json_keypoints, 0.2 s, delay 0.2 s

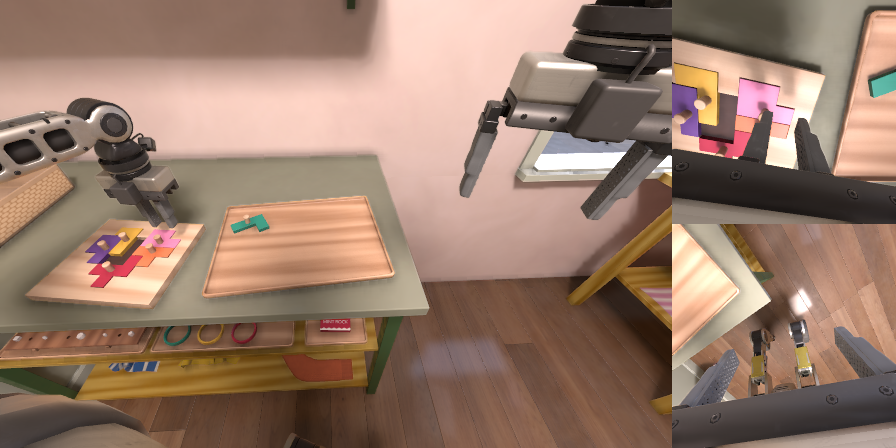R 391 -99 1094, 0 0 -100, 0 -100 0, 110. L 383 500 894, 0 0 -100, 23 -97 0, 27. Base. Camera 119 26 1251, 70 23 -68, 31 -95 0
{"right": {"points": [390.8, -99.1, 1213.5, 390.9, -34.2, 1093.5, 390.7, -164.2, 1093.5]}, "left": {"points": [382.9, 499.4, 1013.9, 388.6, 476.8, 893.9, 377.6, 522.2, 893.9]}, "base": [0.0, 0.0, 0.000]}

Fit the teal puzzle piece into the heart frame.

{"right": {"points": [390.9, -99.2, 1213.4, 390.9, -34.2, 1093.4, 390.8, -164.2, 1093.4]}, "left": {"points": [446.4, 425.9, 1017.9, 452.6, 399.7, 898.0, 440.5, 452.1, 897.9]}}
